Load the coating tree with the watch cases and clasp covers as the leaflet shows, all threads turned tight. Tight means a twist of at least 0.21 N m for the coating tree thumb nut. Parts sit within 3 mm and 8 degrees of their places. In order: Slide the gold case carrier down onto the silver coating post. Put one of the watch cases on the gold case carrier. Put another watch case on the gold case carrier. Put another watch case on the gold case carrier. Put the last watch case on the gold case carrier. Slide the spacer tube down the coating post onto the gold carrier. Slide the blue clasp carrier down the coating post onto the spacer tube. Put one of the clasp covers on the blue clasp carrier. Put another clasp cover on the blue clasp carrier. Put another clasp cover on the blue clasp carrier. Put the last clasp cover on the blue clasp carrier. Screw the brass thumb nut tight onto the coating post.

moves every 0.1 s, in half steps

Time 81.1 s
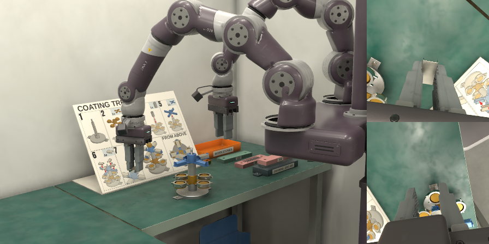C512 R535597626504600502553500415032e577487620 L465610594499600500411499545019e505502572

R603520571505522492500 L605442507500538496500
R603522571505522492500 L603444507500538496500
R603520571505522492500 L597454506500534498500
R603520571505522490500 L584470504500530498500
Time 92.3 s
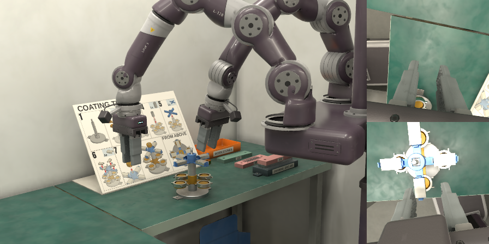C512 R518597599480596518566500575038e574490602 L464598566500600500434500575028e509489555

R543504581499452492500
R545522597499444490500
R541532608499438488500
R533534612501436488500
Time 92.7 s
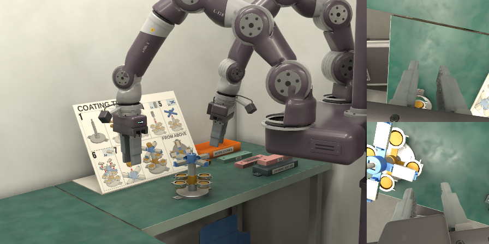C512 R527601619481598507530499595038e574485616 L464598566500600500434500575028e509489555

R526534615503436488500
R516536617505436488500
R506536620507438489500
R498536620507438489500
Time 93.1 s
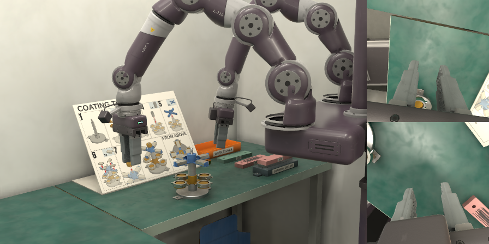C512 R529609645488599501482496598038e569491634 L464598566500600500434500575028e509489555

R488534619509436489500
R477536614509438491500
R473540604510444493500
R472542586510452495500
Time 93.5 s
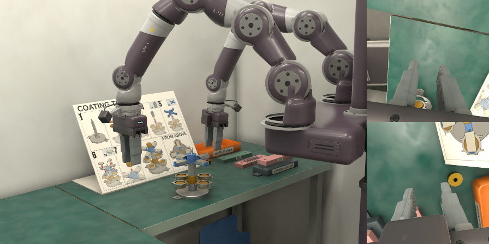C512 R525618669494600501439495579038e564503649 L464598566500600500434500575028e509489555

R476538566510462495500
R483532541508476497500
R489524521504488500500
R497514508
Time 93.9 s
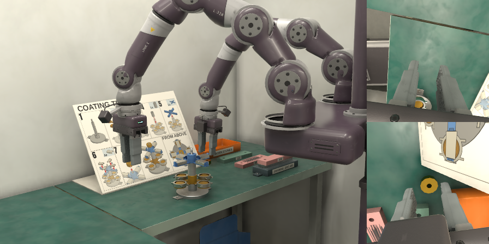C512 R521625679495600504425494565038e561513654 L464598566500600500434500575028e509489555

R500506502
hold
hold
hold
hold
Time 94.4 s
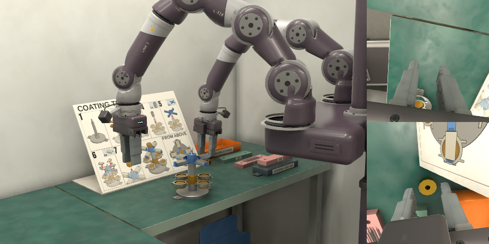C512 R520626680495600505424493565038e560514655 L464598566500600500434500575028e509489555

R502504502
R504512502
R504520502
R504524504
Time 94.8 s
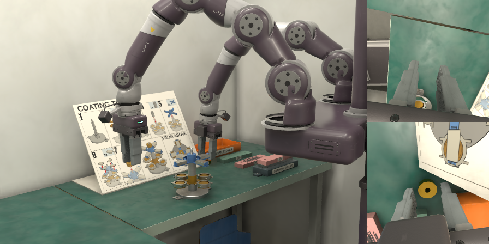C512 R521630680495600505424493565038e560516655 L464598566500600500434500575028e509489555

R504522502
R502518500
R502514500
R502508500
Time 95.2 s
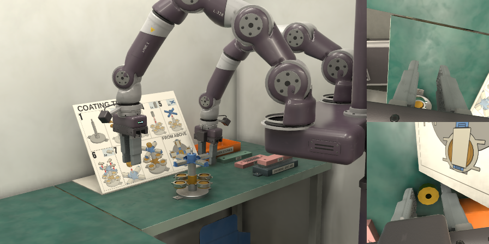C512 R521634680495600504424494565038e559520656 L464598566500600500434500575028e509489555

R502502500
hold
R502498500500500502462
hold
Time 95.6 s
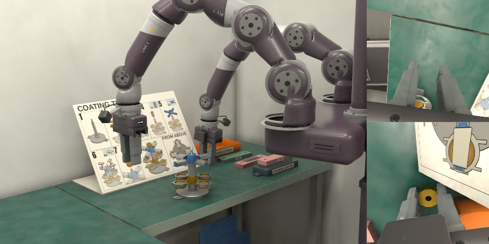C512 R521634680494600505424493565027e559520656 L464598566500600500434500575028e509489555

R502498500500500500500
hold
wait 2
R504488500
R504474500
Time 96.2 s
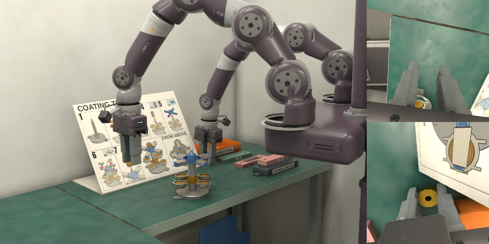C512 R521633680495600505424493565027e559519656 L464598566500600500434500575028e509489555

R502454498
R502434496500498500500
R501420486500488500500
R498416470500478498500
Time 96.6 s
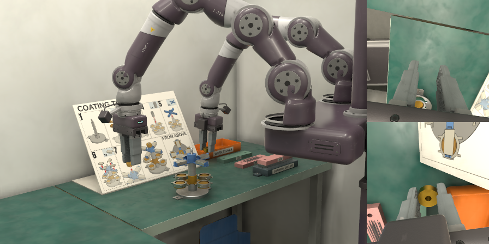C512 R521620679494600505422492562027e562508653 L464598566500600500434500575028e509489555

R495424450500462498500
R492436432498448496500
R488452413498432496500
R487464399498420496500
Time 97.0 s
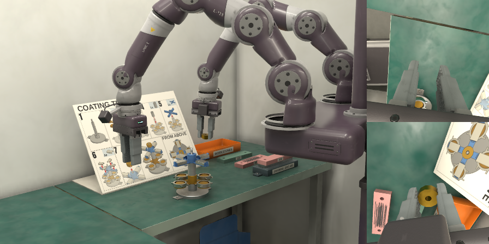C512 R519606665495600502404494528027e565497644 L464598566500600500434500575028e509489555

R487470393500416496500
R487470391500414498500
R489472391498414498500
R489472391500414496500
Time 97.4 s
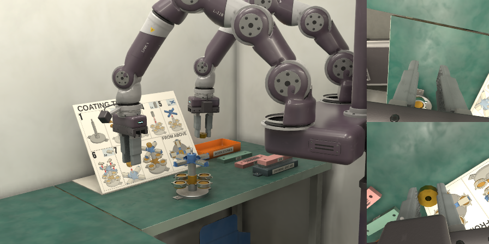C512 R516600641496600500406496465027e565492631 L464598566500600500434500575028e509489555

R487470391500414496500
R487472393500416498500
R489476398500420498500
R490482406502426498500
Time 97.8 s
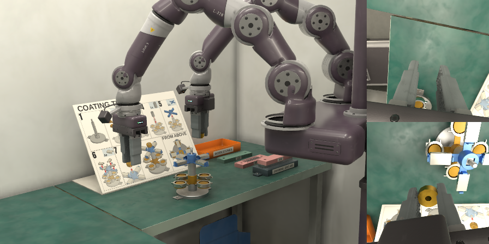C512 R513594618499600500445499417027e565489618 L464598566500600500434500575028e509489555

R491490424500438500500
R494498444500454500500
R498504466500472500500
R499506484500486500500
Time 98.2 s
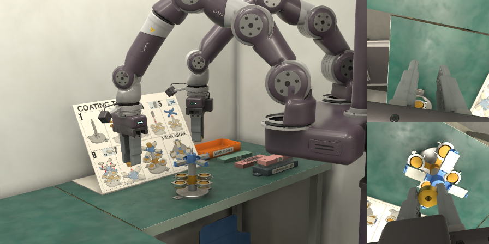C512 R511594606500600500478500403027e564491611 L464598566500600500434500575028e509489555

R502502494
hold
hold
hold
R498500498
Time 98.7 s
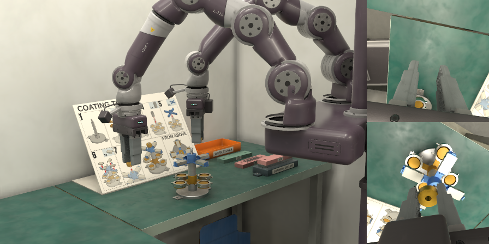C512 R511594605500600500480500402027e563491611 L464598566500600500434500575028e509489555

R492502497
R488502495
R486502495
R488506495
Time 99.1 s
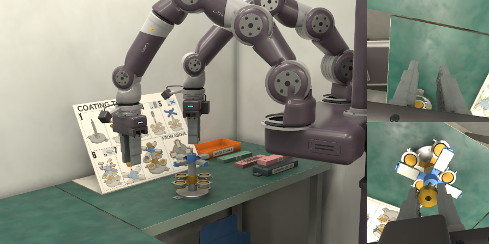C512 R508595604500600500480500402027e561493610 L464598566500600500434500575028e509489555

R492508497
R496508498
R500506500
R502504502
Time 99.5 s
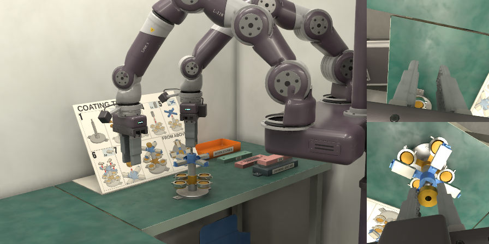C512 R506597603500600500480500402027e560495610 L464598566500600500434500575028e509489555

R504504502
R504504500
R504504500
R502502500
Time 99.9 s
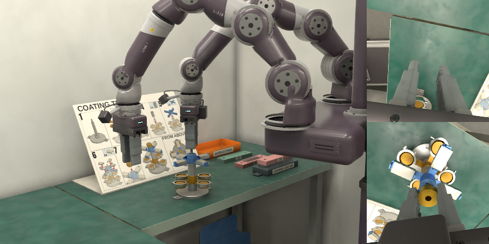C512 R506599603500600500480500402027e559496610 L464598566500600500434500575028e509489555

hold
hold
R502504500
R502510500
